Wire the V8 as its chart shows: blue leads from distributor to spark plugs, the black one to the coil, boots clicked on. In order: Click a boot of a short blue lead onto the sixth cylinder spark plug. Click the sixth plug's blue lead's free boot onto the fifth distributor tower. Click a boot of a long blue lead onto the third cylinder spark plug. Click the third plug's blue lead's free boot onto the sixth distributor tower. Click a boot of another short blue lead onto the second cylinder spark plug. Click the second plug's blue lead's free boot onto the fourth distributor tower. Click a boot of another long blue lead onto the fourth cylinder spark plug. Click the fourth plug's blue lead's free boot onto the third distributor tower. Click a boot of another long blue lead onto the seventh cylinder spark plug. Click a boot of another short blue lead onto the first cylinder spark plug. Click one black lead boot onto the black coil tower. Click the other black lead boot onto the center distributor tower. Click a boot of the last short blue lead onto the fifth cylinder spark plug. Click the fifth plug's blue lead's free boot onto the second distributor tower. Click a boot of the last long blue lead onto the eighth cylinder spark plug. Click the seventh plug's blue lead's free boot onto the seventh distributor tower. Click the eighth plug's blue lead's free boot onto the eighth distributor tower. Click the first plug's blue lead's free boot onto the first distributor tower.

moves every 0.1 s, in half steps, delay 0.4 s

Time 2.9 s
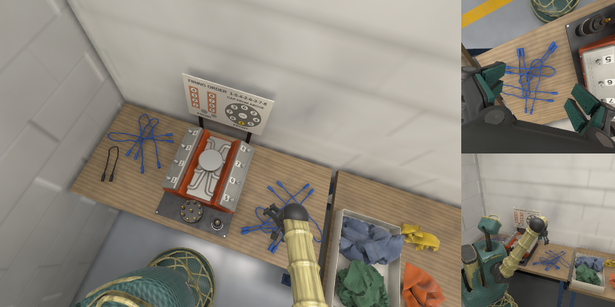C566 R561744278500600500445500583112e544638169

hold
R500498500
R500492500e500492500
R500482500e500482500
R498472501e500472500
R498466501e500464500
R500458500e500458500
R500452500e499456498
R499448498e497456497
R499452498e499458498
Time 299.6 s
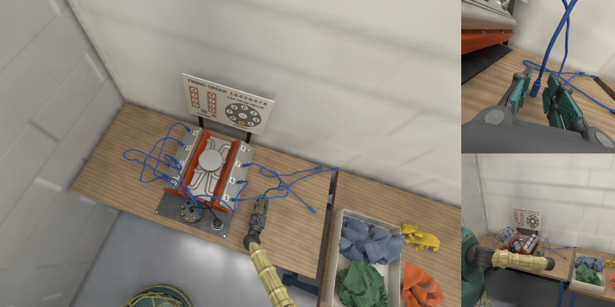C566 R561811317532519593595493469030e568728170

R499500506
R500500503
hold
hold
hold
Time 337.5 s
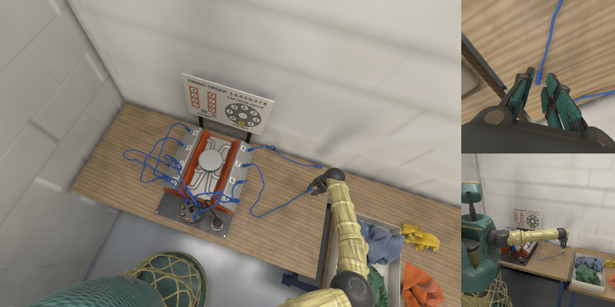C566 R629795331500600501448499585024e596687226

hold
hold
hold
hold
hold
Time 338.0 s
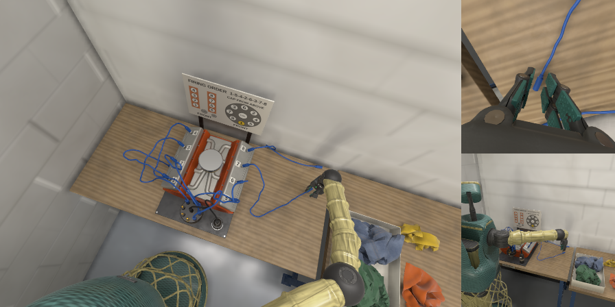C566 R630804331499600500440500580024e595691229

R498498501
hold
hold
hold
R495518504500504500506
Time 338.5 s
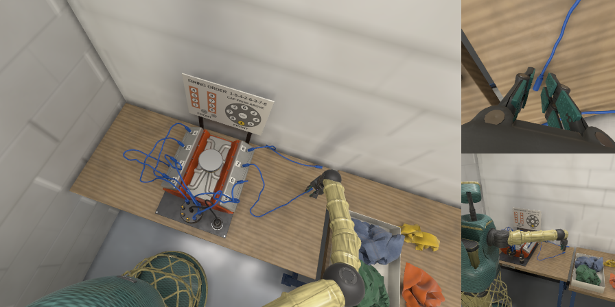C566 R630804331499600500440500580024e595691229

R492536509500508500500
R490550513499510498500
R492550512500510497500
R494546505502506499500
R497536500
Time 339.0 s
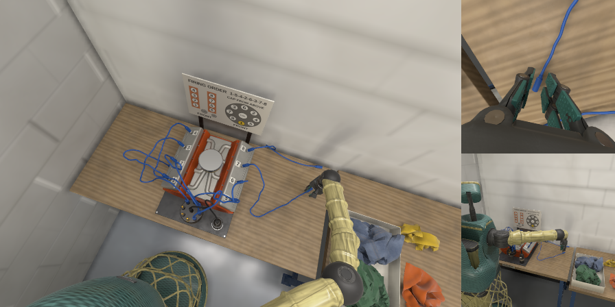C566 R629808332499600500443500582030e594693232

R497524500
R498512501
R500506500
R499506498
hold
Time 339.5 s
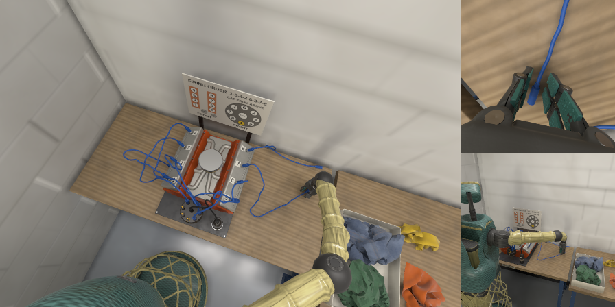C566 R628819333500600500447500585030e591699236

hold
R497500500500500500470
hold
hold
hold
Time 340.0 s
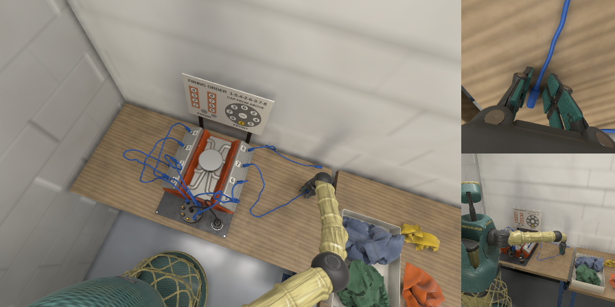C566 R628821333500600500447500585030e590700237

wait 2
R500474500
R497448500500502500500
R487430500500504503500
R473426504502504506500
R451424509502504509500
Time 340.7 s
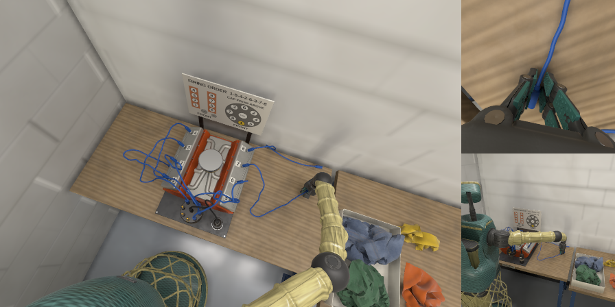C566 R628821333500600500447500585015e590700237

R428426512502506509500
R409428515502508509500
R399430518503508510500
R393432520504508512500
R391434521507510512500
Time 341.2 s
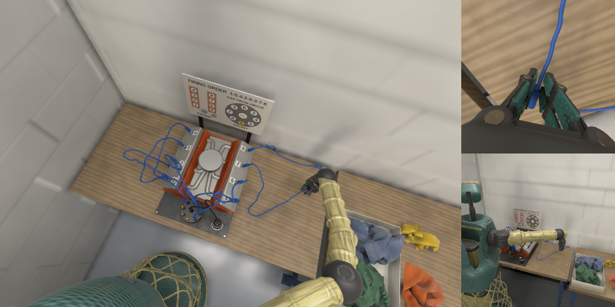C566 R620802335496600502450497586015e595688229

R390436522509514514500e506484485
R391438521508516517500e506488485
R399440518509516518500e506488488
R407442516509516518500e506490488
R419444514508516519500e503488487
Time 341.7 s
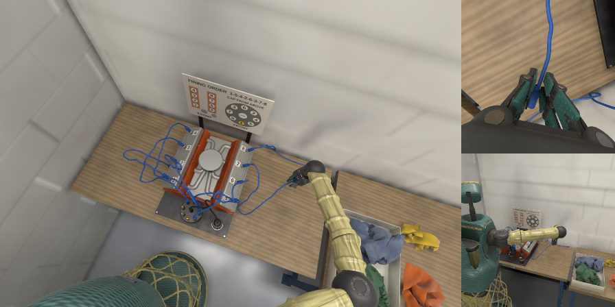C566 R593784340489599508458488590015e598680223

R432450511507514518500e504496486
R454450509506510513500e504496486
R473456504502506509500
R487472503
hold
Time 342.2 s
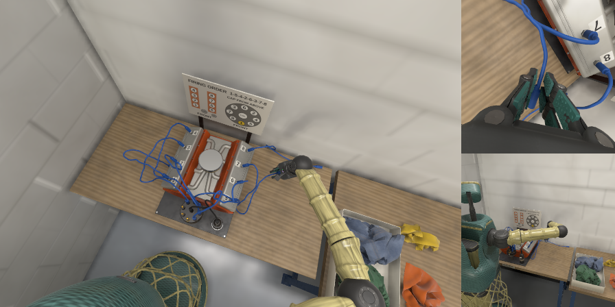C566 R570770344477596517473477594015e598677220

R498498501
hold
R499498498501502502500 B499500500
B492500497
R497498500500500500500 B479500493
